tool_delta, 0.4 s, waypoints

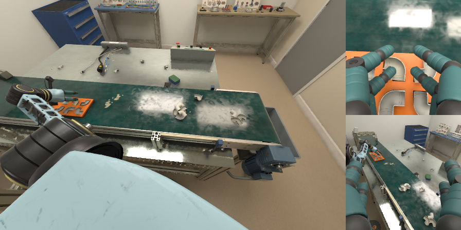R 343 26 94, -76 16 63, 63 -9 77, 112, tips 19 -66 131, 19 66 131, -19 66 131, -19 -66 131. L -591 490 480, 5 72 69, 100 0 -7, 26, tips 19 22 131, 19 -21 131, -19 -19 131, -19 19 131. Base. Head 30 55. Camera 559, 0 82 57, 100 0 0

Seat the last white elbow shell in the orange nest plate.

R500500500 L506500493500500500499t500500500i500499500m500498500r500502500 B500500500 E501500
